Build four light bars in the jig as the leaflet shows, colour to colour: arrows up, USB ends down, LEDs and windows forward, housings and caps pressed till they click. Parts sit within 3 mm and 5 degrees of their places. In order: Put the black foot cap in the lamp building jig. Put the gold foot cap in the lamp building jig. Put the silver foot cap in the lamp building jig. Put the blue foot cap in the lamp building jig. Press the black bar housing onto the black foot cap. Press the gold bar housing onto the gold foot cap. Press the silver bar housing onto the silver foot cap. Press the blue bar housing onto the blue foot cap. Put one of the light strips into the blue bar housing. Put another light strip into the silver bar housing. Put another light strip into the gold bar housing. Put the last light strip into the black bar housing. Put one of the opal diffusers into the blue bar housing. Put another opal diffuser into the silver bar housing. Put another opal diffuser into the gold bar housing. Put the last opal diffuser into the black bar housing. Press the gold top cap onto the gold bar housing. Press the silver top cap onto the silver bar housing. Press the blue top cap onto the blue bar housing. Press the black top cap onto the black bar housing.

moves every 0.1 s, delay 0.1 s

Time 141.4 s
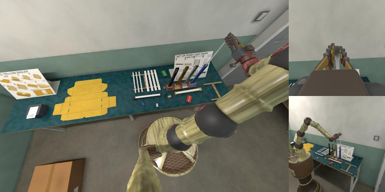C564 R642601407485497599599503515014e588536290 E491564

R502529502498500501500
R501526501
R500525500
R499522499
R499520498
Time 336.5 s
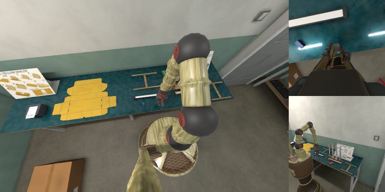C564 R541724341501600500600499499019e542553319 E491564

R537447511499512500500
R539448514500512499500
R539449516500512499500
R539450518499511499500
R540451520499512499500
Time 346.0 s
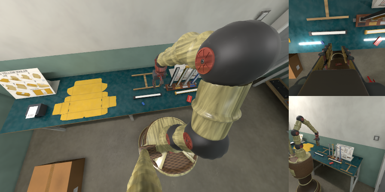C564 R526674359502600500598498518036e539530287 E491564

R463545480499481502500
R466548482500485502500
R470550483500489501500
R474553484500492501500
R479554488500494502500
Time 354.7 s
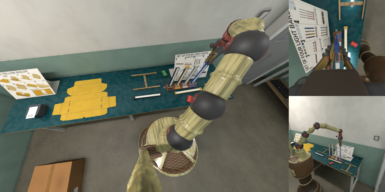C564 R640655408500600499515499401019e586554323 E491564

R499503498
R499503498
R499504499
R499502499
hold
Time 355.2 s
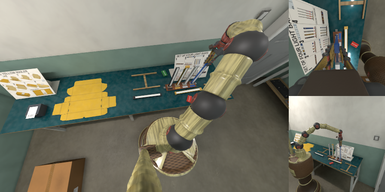C564 R640658408500600499515499401019e586555323 E491564

hold
R499504498
R498508498
R498511497
R498514497
R499517497
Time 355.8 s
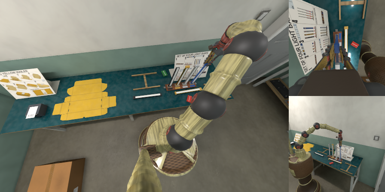C564 R640658408501600499515499401019e587556324 E491564

R499520497
hold
R498519497
R498511498
R499504498
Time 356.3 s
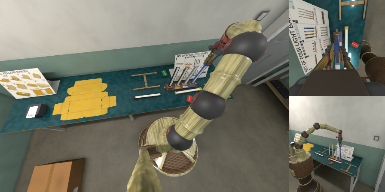C564 R641658409501600500515500401019e588556326 E491564

R500502498
hold
hold
hold
hold
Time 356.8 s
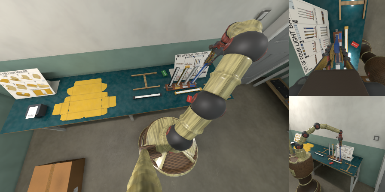C564 R640658408500600499515499401019e587556324 E491564

hold
R499498499500500500500
hold
hold
hold
R499498498500500499513
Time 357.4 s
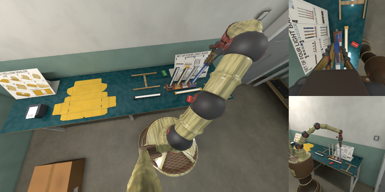C564 R640658408500600499515499401019e587556323 E491564

hold
hold
hold
hold
hold
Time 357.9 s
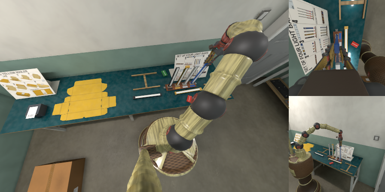C564 R640658408500600499515499401022e587556323 E491564

hold
hold
R499497498
R499494499
R499486499
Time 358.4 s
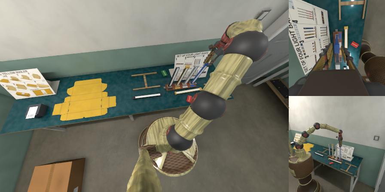C564 R640658408500600499515499401032e586555323 E491564

R499479499
R499474498
R499474498500500501500
R499479498
R499486499
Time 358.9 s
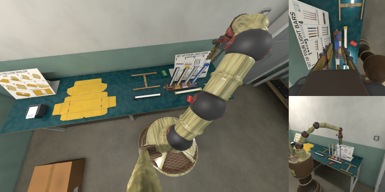C564 R640647408500600499515499401032e585553322 E491564

R499492499
hold
hold
hold
B500499500
B500495500
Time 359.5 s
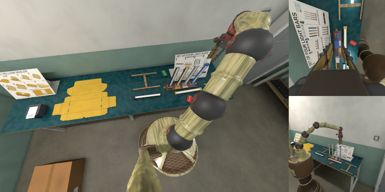C564 R640645408500600499515499401032e585552321 E491564

B501488500
B501482500
B501476500
B501470500
B501464500
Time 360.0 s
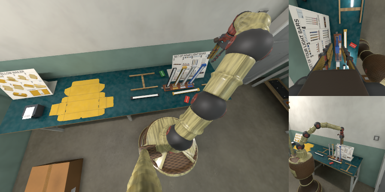C564 R641645408500600499515499401032e585553321 E491564

B502459500
B502455501
B502451501
B502446500
B502443500
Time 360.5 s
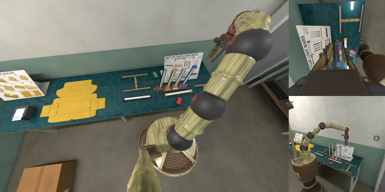C564 R641645408500600499515499401032e583552321 E491564

B502440500
B503438500
B503436500
B503435500
B502434501
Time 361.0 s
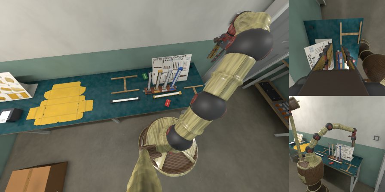C564 R640645408500600499515499401032e582552321 E491564

B502435501
B503435500
B503436500
B502438500
B502441500
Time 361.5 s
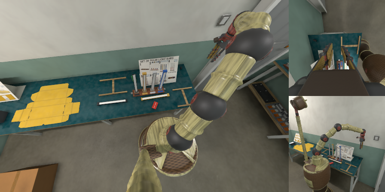C564 R640645408499600499515499401032e582552320 E491564

B502444500
B502448501
B502452501
B502456500
B502461500
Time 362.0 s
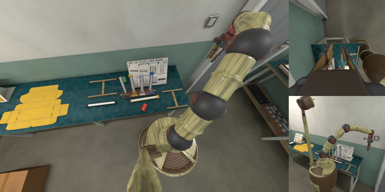C564 R639645408499600499515499401032e582552320 E491564

B502466500
B501471500
B501477500
B501484500
B500490500
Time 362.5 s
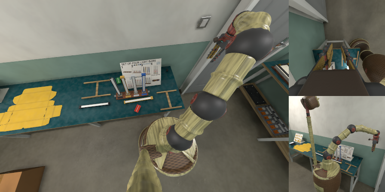C564 R639645408499600499515499401032e583552321 E491564

hold
hold
hold
hold
hold
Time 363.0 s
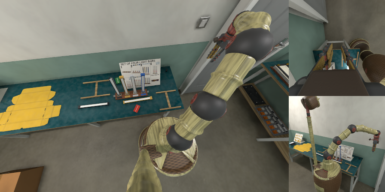C564 R640644408500600499515499401032e585552321 E491564

R496503502500499500500
R489509505500496500504
R480518511500492500500
R472526518501488499500
R465534523501483499500
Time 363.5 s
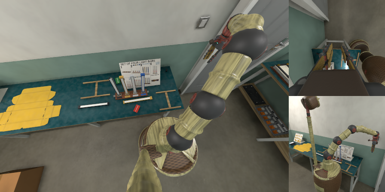C564 R634651412500600499523499403035e584554324 E491564

R461538526501480500500
R460539527501478500500
R459539526501478499500
R459539526502478499500
R459539526502477500500
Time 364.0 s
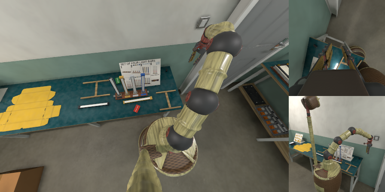C564 R614673426501600500558499419036e577562334 E491564

R459540526502477500500
R460541527502478499500
R460541527502479499500
R461541526502479500500
R462541526502479500500
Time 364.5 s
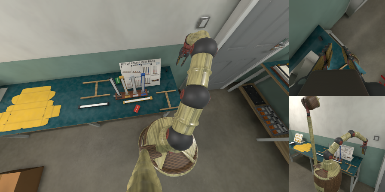C564 R593695441501600502586500449036e570576347 E491564

R464542526502481499500
R466544525502484499500
R470544523501488500500
R477539517501493500500
R484532512502496500500
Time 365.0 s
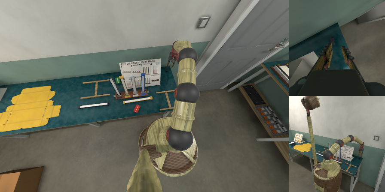C564 R576720454501600502597500476036e562598359 E491564

R491519506502497500500
R496510501501498500500
R499502500501499500500
hold
hold
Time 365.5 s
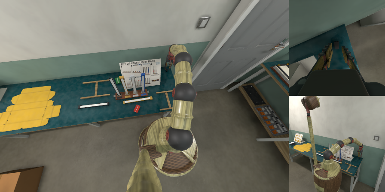C564 R572728457501600504598500480036e559608362 E491564

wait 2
R499500499
R499503499
R499508499500499500500
R500511499
R500512499
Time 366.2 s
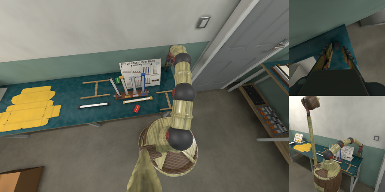C564 R572731458501600504598500481036e560610363 E491564

R499512499500500500473
R499510499
R499505499
hold
hold
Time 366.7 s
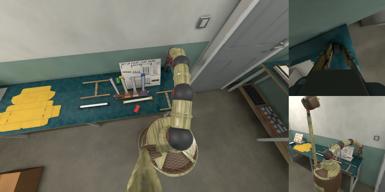C564 R572737458501600503598500481036e560616363 E491564

hold
hold
hold
hold
R500495498
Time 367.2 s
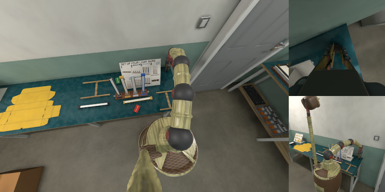C564 R572737458501600504598500481020e560616364 E491564

R500490498
R501479495
R502469490500501500500
R503457484
R503449477500501500500
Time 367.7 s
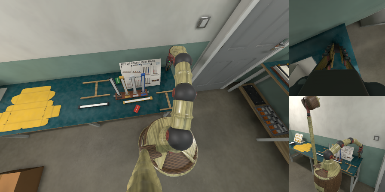C564 R573730456501600504598500481019e560607361 E491564

R502445472
R500445468
R496447466498499500500
R491448465498497500500
R486449465499493500500
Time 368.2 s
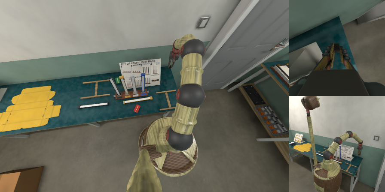C564 R573703442501600505598500480019e559578349 E491564

R481449464499488500500
R476452464498484500500
R471454465498482500500
R467457466498480500500
R464459467498479500500
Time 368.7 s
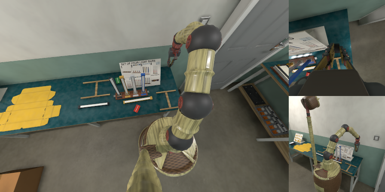C564 R563677424500600505600500503019e553553330 E491564

R460462467499478500500
R457465468499477500500
R454467469499476500500
R452470471498476501500
R450473472498475501500
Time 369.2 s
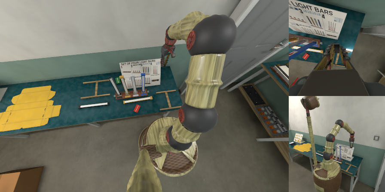C564 R542658407499600504590499543019e544539311 E491564

R448475473499474501500
R446477474499474501500
R445480474499474501500
R444483476499473501500
R443484477499473501500
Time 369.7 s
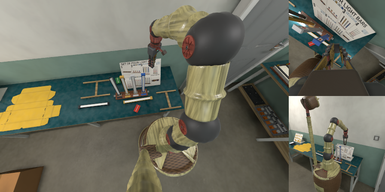C564 R514646393498600502562500579019e536532299 E491564

R442487479500474501500
R441489479500475501500
R441492480499478501500
R440494481499482501500
R440497483499485502500
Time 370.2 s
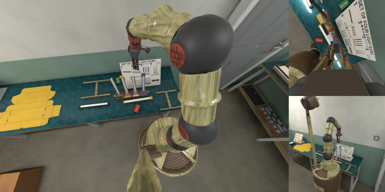C564 R483640383497600500521500598019e528531294 E491564

R439499484500487502500
R440503484500489501500
R441506486500490501500
R444512488500491501500
R450518490500492501500
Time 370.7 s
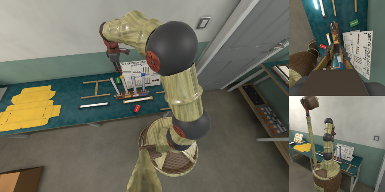C564 R451641375497600499498501600019e515536297 E491564

R462521492500494502500
R474520494500496502500
R487515496500497501500
R496509499500497501500
R500503499
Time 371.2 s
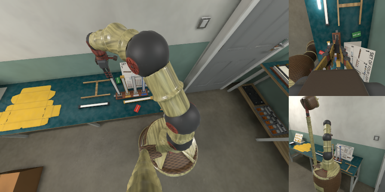C564 R433652371497600498487501599019e504542302 E491564

hold
hold
hold
hold
hold
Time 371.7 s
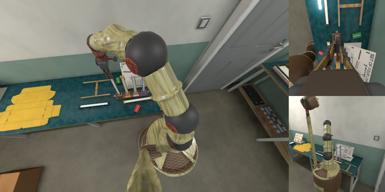C564 R433653371496600498486501599019e503543302 E491564

R502498500
R503498500
R503498500
hold
hold
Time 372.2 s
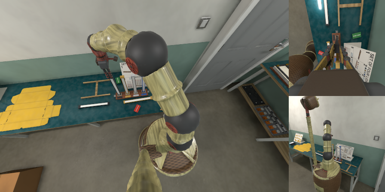C564 R433653371496600498486501599019e504543302 E491564

hold
R501499499
R502501498
R502503498
R501504499
R501504499
R501504499
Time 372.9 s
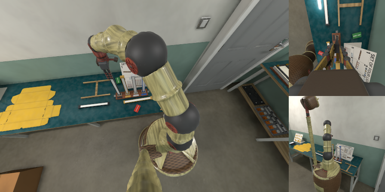C564 R433655371496600498486501599019e503543302 E491564

R502504499
R502504499
R502502499
hold
hold
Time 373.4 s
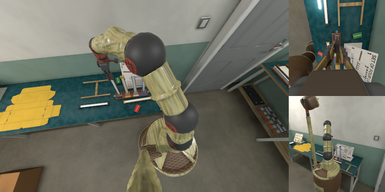C564 R433657371496600498486501599019e503544303 E491564

R501503498
R502507498
R503511498
R503514498
R503517498
R503520498
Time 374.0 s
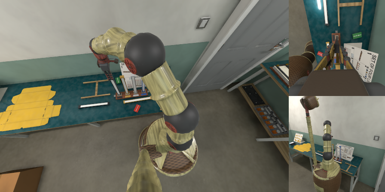C564 R433658372495600499486500599019e501544304 E491564

hold
R503519497
R502511497
R501503497
R501502498
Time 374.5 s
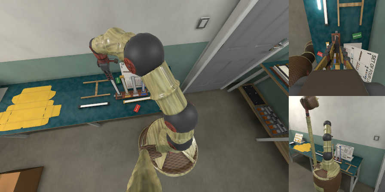C564 R432658373495600499486500599019e501545305 E491564

hold
R504502497500499500500
hold
R502502497500500500500
hold
